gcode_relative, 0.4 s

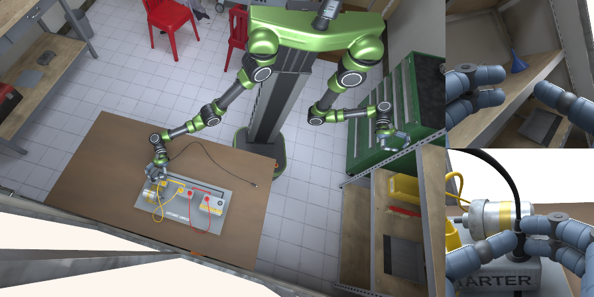R 530 -732 928, 96 -27 1, -27 -96 7, 3, tips 0 -11 126, 12 9 130, -12 10 131. L 376 529 1124, 92 37 12, 38 -81 -45, 24, tips 0 21 129, 12 -20 131, -12 -20 131. Base. Camera 871 -388 2095, -42 2 -91, -3 100 4

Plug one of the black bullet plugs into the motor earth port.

T1 G91 G1 X0.2 Y0.3 Z0.1 A0.0 B0.0 C0.0 S11.2
T1 M100 (thumb) 0.0 -9.0 2.2
T1 M100 (index) 0.0 9.3 2.5
T1 M100 (middle) 0.0 10.6 2.8
T2 G91 G1 X-0.3 Y0.0 Z0.1 A0.0 B0.0 C0.0 S23.7
